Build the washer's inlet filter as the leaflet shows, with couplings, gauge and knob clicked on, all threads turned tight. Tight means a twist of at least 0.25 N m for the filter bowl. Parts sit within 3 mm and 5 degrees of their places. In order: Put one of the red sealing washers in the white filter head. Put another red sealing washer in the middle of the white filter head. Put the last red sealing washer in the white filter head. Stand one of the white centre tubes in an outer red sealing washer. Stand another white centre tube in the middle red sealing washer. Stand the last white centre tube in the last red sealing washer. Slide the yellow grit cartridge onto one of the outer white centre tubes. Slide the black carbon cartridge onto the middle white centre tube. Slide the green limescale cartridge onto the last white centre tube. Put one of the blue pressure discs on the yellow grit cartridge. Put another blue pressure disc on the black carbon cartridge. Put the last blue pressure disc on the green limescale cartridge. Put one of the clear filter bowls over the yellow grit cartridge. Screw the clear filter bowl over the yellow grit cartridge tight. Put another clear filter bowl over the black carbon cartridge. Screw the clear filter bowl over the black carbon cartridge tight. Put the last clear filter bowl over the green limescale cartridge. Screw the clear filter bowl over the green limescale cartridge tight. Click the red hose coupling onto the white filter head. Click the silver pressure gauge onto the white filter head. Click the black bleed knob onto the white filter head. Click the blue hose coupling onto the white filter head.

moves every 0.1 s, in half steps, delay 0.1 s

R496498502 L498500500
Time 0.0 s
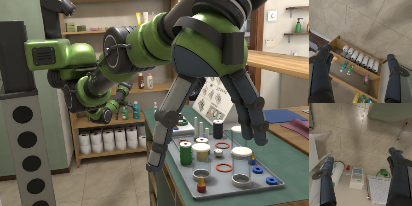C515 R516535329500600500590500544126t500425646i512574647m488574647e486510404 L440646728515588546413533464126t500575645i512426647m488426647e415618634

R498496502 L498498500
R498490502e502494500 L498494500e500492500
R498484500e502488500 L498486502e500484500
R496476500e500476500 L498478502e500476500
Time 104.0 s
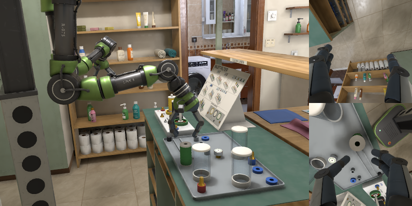C515 R524593485496600502403495524051t500466645i512534647m488533646e424542473 L422574657510598516402507521126t500575645i512426647m488426647e390543575

R498502478
R499500492
hold
hold
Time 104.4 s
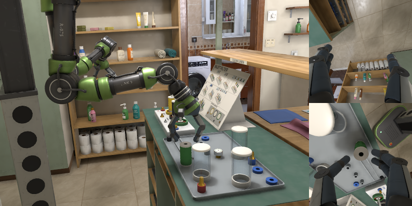C515 R524594477496600501404496527051t500466645i512534647m488533646e423542474 L423574657510598516402507521126t500575645i512426647m488426647e390543575

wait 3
R498500500
hold
hold
R498502500
R498506500
R498510500
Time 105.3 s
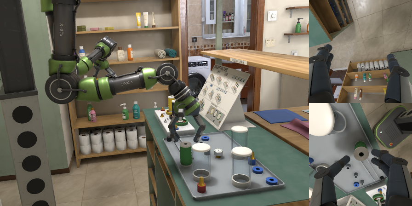C515 R524594478497600501404496527051t500466645i512534647m488533646e423542474 L423574657510598516402507521126t500575645i512426647m488426647e390543575

R498512500
R498512500
R496512498
R496512498
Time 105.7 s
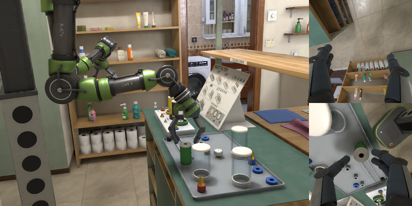C515 R524596478496600501404496527051t500466645i512534647m488533646e423542474 L423574657510598516402507521126t500575645i512426647m488426647e390543575

R498514498
R498514500
R498514500
R498512500
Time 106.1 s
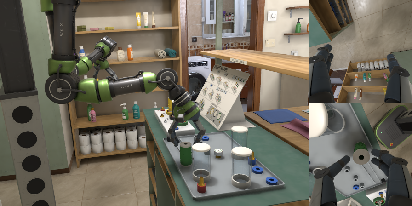C515 R524599478496600501404496527051t500466645i512534647m488533646e423542474 L423574657510598516402507521126t500575645i512426647m488426647e390543575

R498512498
R498512498
R498514498
hold
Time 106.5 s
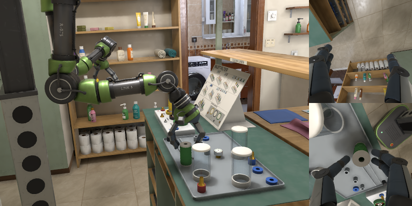C515 R524601478496600501404496527051t500466645i512534647m488533646e423542474 L423574657510598516402507521126t500575645i512426647m488426647e390543575

R498506498
hold
hold
R498500500
hold
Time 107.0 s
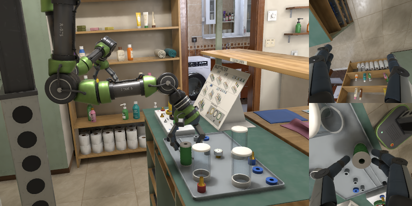C515 R524602478497600501404496527051t500466645i512534647m488533646e423542474 L423574657510598516402507521126t500575645i512426647m488426647e390543575

Rt500504500i500495500m500496500
Rm500495500
Rt500504500i500495500
Rt500504500i500494500m500495500
Rt500504500i500494500m500495500
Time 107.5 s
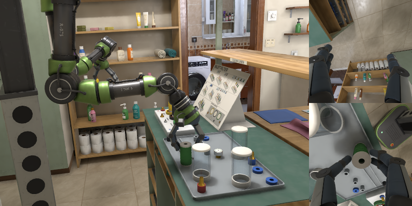C515 R524602478497600501404496527042t500470645i512529647m488529647e423542474 L423574657510598516402507521126t500575645i512426647m488426647e390543575

Rt500504500i500494500m500495500
Rt500504500i500494499m500495500
Rt500499500i500499499m500499500
Rt500505499i500495499m500496499
Rt500511497i500491498m500492498
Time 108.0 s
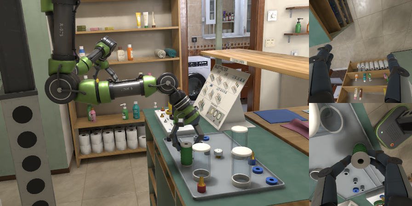C515 R524602478497600501404496527035t500473645i512524647m488525647e423542474 L423574657510598516402507521126t500575645i512426647m488426647e390543575

R498496500t500516495i500488497m500489497
R498478502
R499456512t500515495i500488496m500488496
R501438540t500514496
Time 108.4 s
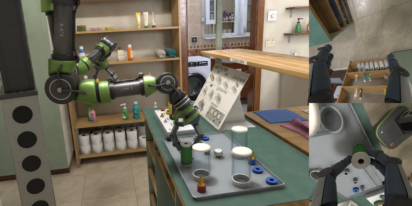C515 R524602478496600501404496527032t500474645i512523647m488524647e423542474 L423574657510598516402507521126t500575645i512426647m488426647e390543575

R502430574
R502432600
R503436617
R503442623
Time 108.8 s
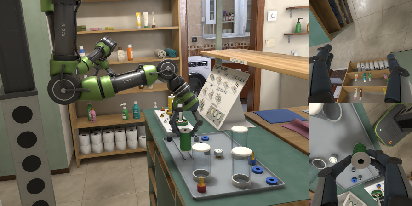C515 R524591488497600501404497527032t500475645i512523646m488524646e425542472 L422574657510598516402507521126t500575645i512426647m488426647e390543575

R502444627
R502446627
R502448629
R502450629
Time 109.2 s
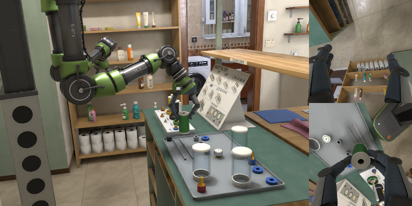C515 R525581509497600500404497527032t500475645i512523646m488524646e435543473 L423574657510598516402507521126t500575645i512426647m488426647e390543575

R502450629502500502500
R504452629
R504452629
R502454631
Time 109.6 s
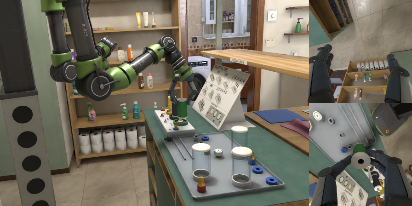C515 R526574529497600501404497527032t500475645i512523646m488524646e448543483 L423574657510598516402507521126t500575645i512426647m488426647e390543575

R502456629
R503462625
R503470615
R501484594
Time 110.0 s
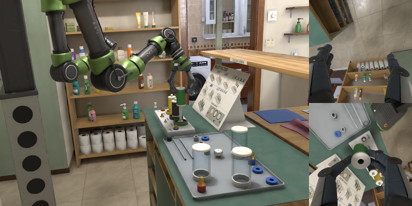C515 R526567551496600501404496527032t500475645i512523646m488524646e458539497 L423574658510598516402507521126t500575645i512426647m488426647e390543575

R501498570
R499504540
hold
hold
